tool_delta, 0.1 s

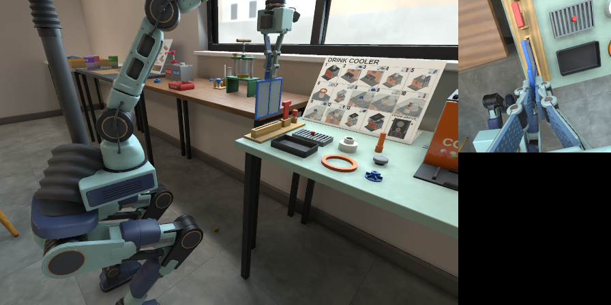R 141 87 833, 0 100 0, 69 0 -73, 5. Base. Camera 1036, 0 42 91, 100 0 0

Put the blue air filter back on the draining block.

R502499516500500500496 B500500500
